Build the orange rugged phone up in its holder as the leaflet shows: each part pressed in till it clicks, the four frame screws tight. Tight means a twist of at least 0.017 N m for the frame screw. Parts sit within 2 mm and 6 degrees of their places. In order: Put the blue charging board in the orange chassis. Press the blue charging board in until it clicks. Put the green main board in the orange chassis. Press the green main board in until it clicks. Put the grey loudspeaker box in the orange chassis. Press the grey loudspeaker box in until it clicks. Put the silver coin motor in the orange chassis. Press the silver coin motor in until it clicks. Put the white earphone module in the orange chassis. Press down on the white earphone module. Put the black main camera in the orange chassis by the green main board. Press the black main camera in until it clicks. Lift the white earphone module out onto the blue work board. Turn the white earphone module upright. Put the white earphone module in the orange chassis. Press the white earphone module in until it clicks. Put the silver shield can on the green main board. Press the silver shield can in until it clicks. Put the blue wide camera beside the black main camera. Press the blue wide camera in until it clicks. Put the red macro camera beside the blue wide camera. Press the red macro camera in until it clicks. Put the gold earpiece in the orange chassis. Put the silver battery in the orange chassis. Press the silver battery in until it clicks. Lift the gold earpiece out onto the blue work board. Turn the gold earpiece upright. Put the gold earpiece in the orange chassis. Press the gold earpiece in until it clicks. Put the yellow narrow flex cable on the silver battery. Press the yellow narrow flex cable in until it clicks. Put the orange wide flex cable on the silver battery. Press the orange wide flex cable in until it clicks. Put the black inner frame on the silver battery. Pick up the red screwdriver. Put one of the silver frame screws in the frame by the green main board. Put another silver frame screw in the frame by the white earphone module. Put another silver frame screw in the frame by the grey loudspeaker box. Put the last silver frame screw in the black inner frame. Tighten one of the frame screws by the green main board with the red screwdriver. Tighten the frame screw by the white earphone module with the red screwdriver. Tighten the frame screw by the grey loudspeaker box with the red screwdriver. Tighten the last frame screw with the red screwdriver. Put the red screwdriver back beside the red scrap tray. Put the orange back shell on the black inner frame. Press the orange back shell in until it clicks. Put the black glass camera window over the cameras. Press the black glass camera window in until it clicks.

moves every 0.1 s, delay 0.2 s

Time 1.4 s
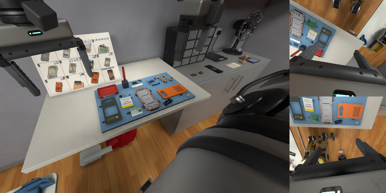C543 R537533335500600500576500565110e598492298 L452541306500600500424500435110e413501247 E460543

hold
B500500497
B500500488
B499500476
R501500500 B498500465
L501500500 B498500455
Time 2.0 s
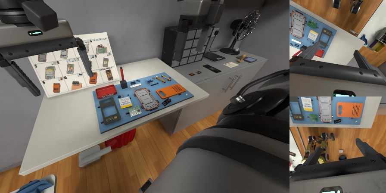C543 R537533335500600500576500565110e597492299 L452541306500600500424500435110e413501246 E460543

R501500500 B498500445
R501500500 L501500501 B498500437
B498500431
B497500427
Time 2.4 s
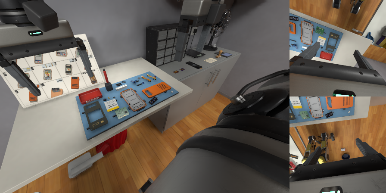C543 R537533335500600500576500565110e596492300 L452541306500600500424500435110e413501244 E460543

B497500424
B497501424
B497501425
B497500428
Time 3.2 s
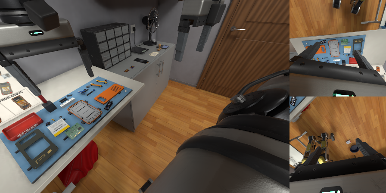C543 R537533335500600500576500565110e596492300 L452541306500600500424500435110e413501245 E460543

B499500467
R499500500 L499500500 B499500479
B500500491
R499500500 L499500499 B506500505
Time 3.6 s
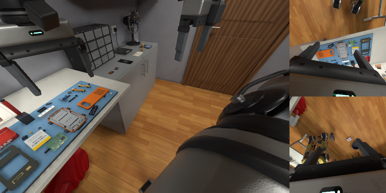C543 R537533335500600500576500565110e597492299 L452541306500600500424500435110e413501246 E460543

B519500522
R497501502 L497501501 B534501540
B546502553
B553503562
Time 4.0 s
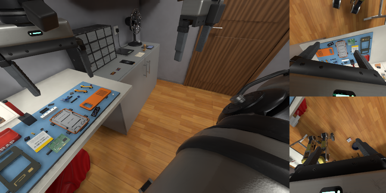C543 R537533335500600500576500565110e599492296 L452540306500600500424500435110e414501247 E460543

B554503564
B551503561
B544503551
B532502538
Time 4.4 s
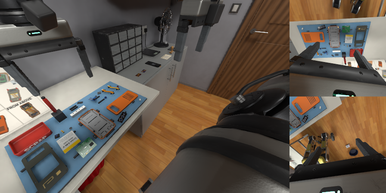C543 R537534335500600500576500565110e601492294 L451541306500600500424500435110e416501246 E460543

B517501521
hold
R503499498
hold
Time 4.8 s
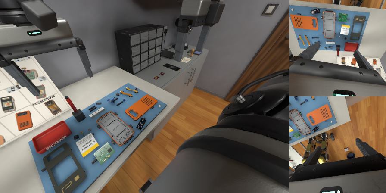C543 R537534335500600500576500565110e598492298 L452541306500600500424500435110e414501246 E460543

L500500501
hold
hold
hold
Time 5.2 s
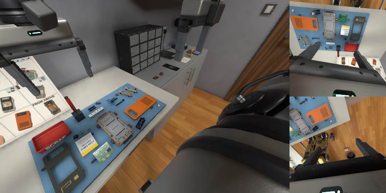C543 R537533335500600500576500565110e598492298 L452541306500600500424500435110e413501247 E460543

E509502
E532506
E562511
E584515
E586516
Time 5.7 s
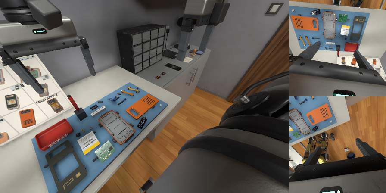C543 R541533334500600500579500562110e600492294 L455540308500600500421500438110e414501250 E462543

E567513
hold
hold
hold
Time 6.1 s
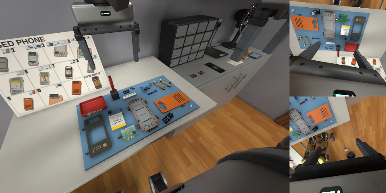C547 R574532315500600500595500532110e616490258 L484539320500600500405500468110e426499280 E482547

hold
hold
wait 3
R502501502500501501500
R505503504501502503500
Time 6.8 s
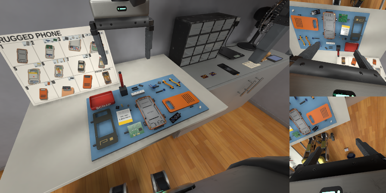C547 R579532311500600500597500526110e618490251 L489539321500600500403500474110e429499284 E485547

R508505507501503505500e509515501
R511507509501505506500e511521504
R513510513501506507500e513525505
R513514515501506509500e513530507
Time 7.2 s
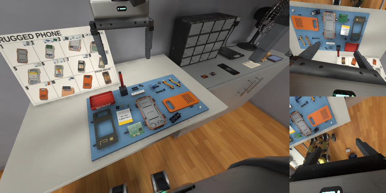C547 R581533312496600501597504523110e620494252 L489539321500600500403500474110e429499284 E485547

R513519518501506510500e513536511
R510523522500506510500e511538516
R505527525499505509500e507538522
R499530527498504508500e503540528
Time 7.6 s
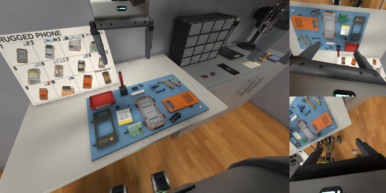C547 R587539319482598503597517514110e625507255 L489539321500600500403500474110e429499284 E485547

R493532529497502507500e500540532
R485532530496500506500
R478530532496499503500e488530540 Le500500500
R472528532497497500500e483525542
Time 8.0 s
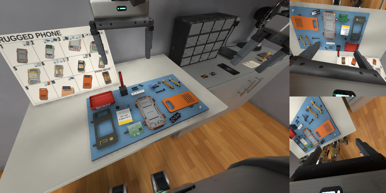C547 R587552331470595501595530508110e627524267 L489539321500600500403500474110e429499284 E485547

R466523532498495498500e478516544
R463519530498495495500e474510543
R463513528500495493500e472505540
R464508526501494492500e470500537
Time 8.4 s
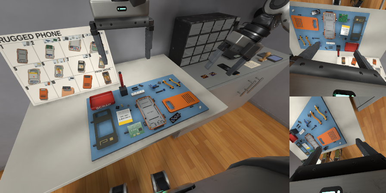C547 R575564345468595494594532511110e619536285 L489539321500600500403500474110e429499284 E485547

R467503524502494490500e469494534
R470500521503495489500e471491528
R474497518504496490500e474488523
R479495515505497491500e478489517
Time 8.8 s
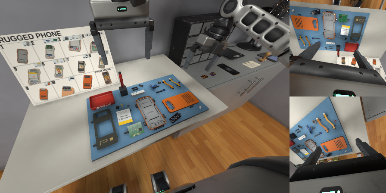C547 R559568356481598492596520519110e606536302 L489539321500600500403500474110e429499284 E485547

R483494512504498492500e482490514
R487495509503498494500e485491509
R492496507503498496500e490493506
R496498503502499498500
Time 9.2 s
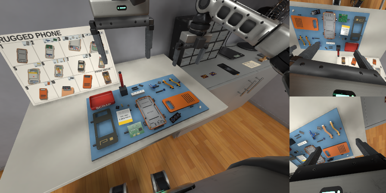C547 R549566363496600497597505524110e595531311 L489539321500600500403500474110e429499284 E485547

hold
hold
R500500500500500500500
hold
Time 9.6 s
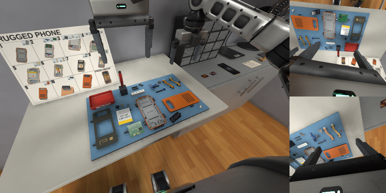C547 R547564365500600500597500526110e593528312 L489538321500600500403500474110e429499284 E485547

R497500500499497500500 L497501497
R489500497498486499500 L487504490
R480502494497474499460 L476509483
R474509493496462499460 L467521476
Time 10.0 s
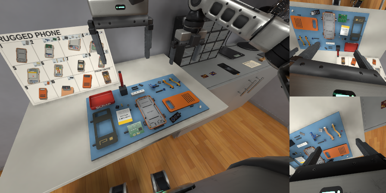C547 R546564365500600499595500530110e592528312 L488538320500600500403500474110e428499284 E485547

R472517492495455500460 L464531472e454513484
R471522492493452501460 L464537472
R472523492493452502460 L465538472
R472524492493452503486 L466539474
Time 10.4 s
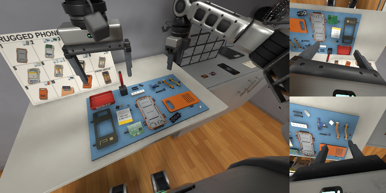C547 R534570362503600493562504579049e585530316 L474549309500600501403500474110e412504279 E485547

R472525492493452504500e477507507 L470537477
R472527492492453504500 L477530482
R473527493493457505500 L485521488
R478525494494467505500 L492511494
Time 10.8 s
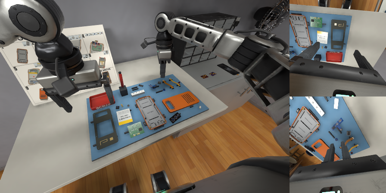C547 R522581358507599485493516599021e575534320 L460566299500600500403500474110e396513269 E485547

R484520495496478503500
R492510497498489502500
hold
R500500501
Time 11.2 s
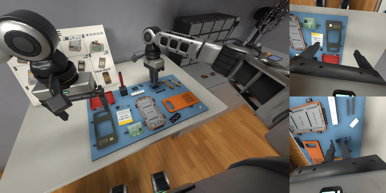C547 R513591355509598480451522584021e565539321 L457570296500600500403500474110e391516266 E485547

hold
R500500500
R500501500
R500505499501502499500
R500510499
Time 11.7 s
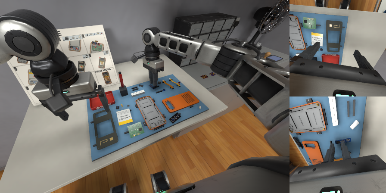C547 R513591355509598480450522584021e565540321 L457570296500600500403500474110e392516266 E485547

R501511499
R501510498500501500500
R501507498
R501504499
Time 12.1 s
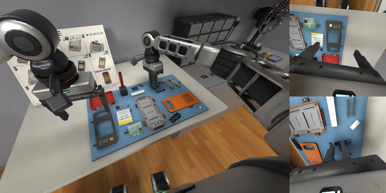C547 R513595355509598481452521585021e565541321 L457570296500600500403500474110e392516266 E485547

R500502500
hold
R500500500500500500496
hold
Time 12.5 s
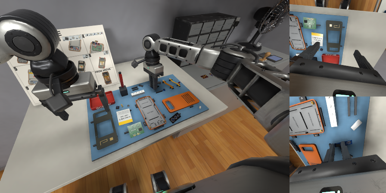C547 R513597355509598481453521585021e565542321 L457570296500600500403500474110e392516266 E485547

R500500500500500500492
hold
hold
hold
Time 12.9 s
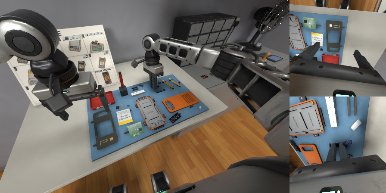C547 R513597355509598481453521586011e565542321 L457570296500600500403500474110e392516266 E485547

R499493501500500500497
R498486500500501500500
R498484490502509499500
R498486477504520497500e517494498
R497490465506531496500
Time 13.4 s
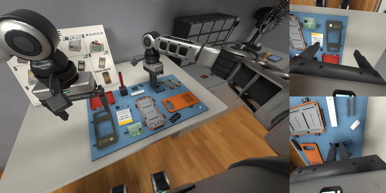C547 R513594355509598481453521586011e565541321 L457570296500600500403500474110e392516266 E485547

R496494458507539496500
R496498456507544497500
R496500457507545497500
R496502457506545498500
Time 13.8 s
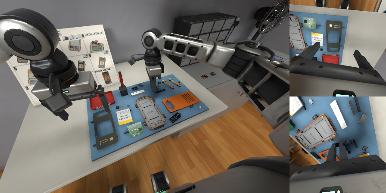C547 R512589341507599487494514599011e574540319 L457570296500600500403500474110e392516266 E485547

R496503457506544499500e510504496
R496505457505544500500e507504497
R496507458505542501500
R496509465503533501500
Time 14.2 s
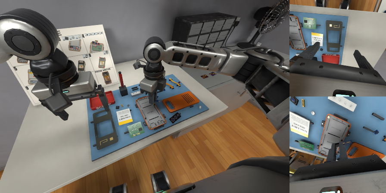C547 R510590322503600494558503581011e580542317 L457570296500600500403500474110e392516266 E485547

R497509474502522501500
R498506485501512500500
hold
hold
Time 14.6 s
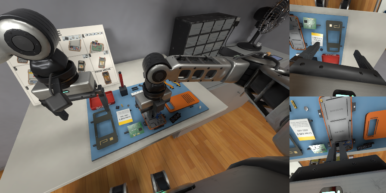C547 R509593307500600500590500544011e580546316 L457570296500600500403500474110e392516266 E485547

hold
R500506501
R500511501
R500510500
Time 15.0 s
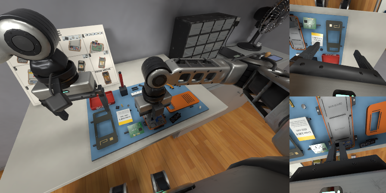C547 R508593305500600500591500541011e579546317 L457570296500600500403500474110e392516266 E485547

R500506500
R500503500
R500502500500500500506
hold
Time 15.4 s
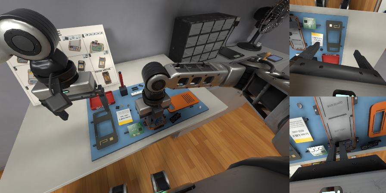C547 R508597306500600500591500541011e579548316 L457570296500600500403500474110e392516266 E485547

hold
hold
R500499500
R500494500
R500491500
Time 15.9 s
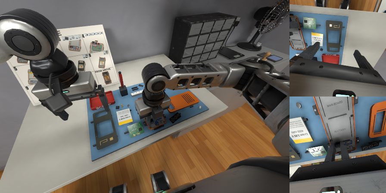C547 R508598306500600500591500541017e579548316 L457570296500600500403500474110e392516266 E485547

R500493500
hold
hold
R500500500500500500483
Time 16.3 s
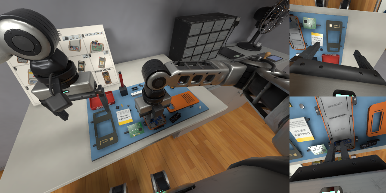C547 R508595306500600500591500541017e579547316 L457570296500600500403500474110e392516266 E485547

hold
hold
hold
R501501500
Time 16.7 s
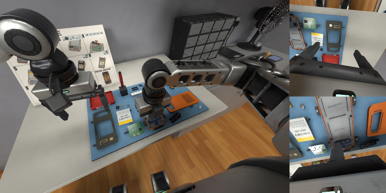C547 R508595306500600500591500541000e579547316 L457570296500600500403500474110e392516266 E485547

R508503502
R514505503
R511506503
R504507501
R500508500
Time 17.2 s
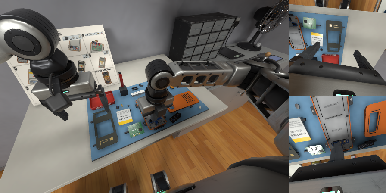C547 R512596306500600500591500541000e583547315 L457570296500600500403500474110e392516266 E485547

R500508500
R500511500
R500514500
R500514500
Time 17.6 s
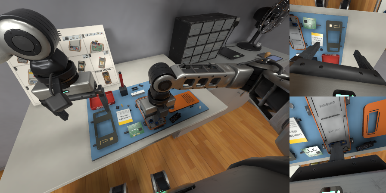C547 R513598307500600500591500541000e584548314 L457570296500600500403500474110e392516266 E485547

hold
hold
R500500500 L512501500502499501460
R501486502 L526503498504498502460
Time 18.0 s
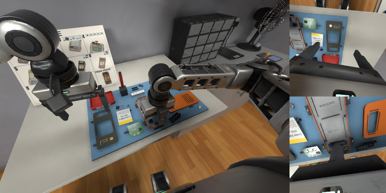C547 R513598307500600501591500541000e584549315 L457570296500600500403500474110e391516267 E485547

R509477507 L537510496506497503461e528493526
R519475513 L542520494508496503500e536494530
R529475522 L543527494509495503500
R535474528e533479484 L542530495509495503500
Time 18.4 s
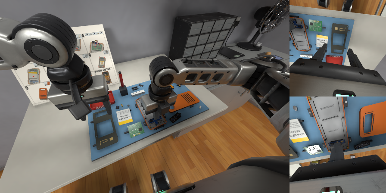C547 R514593308500600500591500541000e586546314 L467572295497600505404499471066e399514273 E485547

R539474530 L541531495509496503500
R540474531 L538530495508497502500
R541476531 L529526496506497501500
R541478531 L520520497504498500500
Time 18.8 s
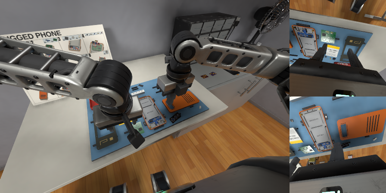C547 R529582319500600500591500541000e599538308 L486585293491598519407498464066e420516287 E485547

R540481531 L510510498
R539484530 L503503499
R532492524
R524498518
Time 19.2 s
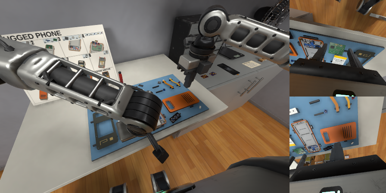C547 R547572333500600500591500541000e608533300 L495594291489596524408499462066e433521291 E485547

R513501510
hold
hold
hold
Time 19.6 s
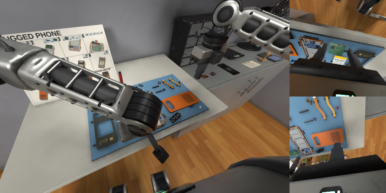C547 R557570341500600500591500541000e611533297 L495594291489596524408500462066e433521291 E485547

hold
L499505502499501500500
L499509503499502501500
L498511503499502501500
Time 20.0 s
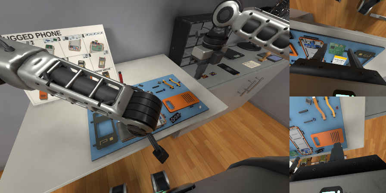C547 R557570341500600500591500541000e611533297 L495594291489596524408500462066e433521291 E485547

L499511502
L499508502
L500504501
hold
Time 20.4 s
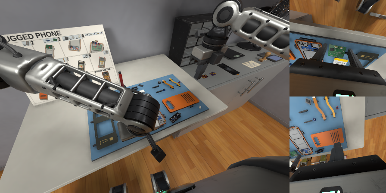C547 R557570341500600500591500541000e611533297 L494598292489597523407498464066e433523292 E485547

hold
L500502501500500500496
hold
hold
L499501500
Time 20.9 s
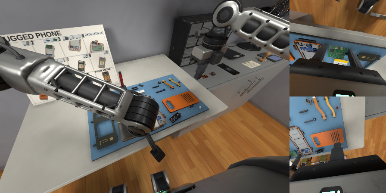C547 R557570341500600500591500541000e611533297 L495599293490597524407499464062e432524292 E485547

L499501500500499500489
hold
L499501500500500501500
hold
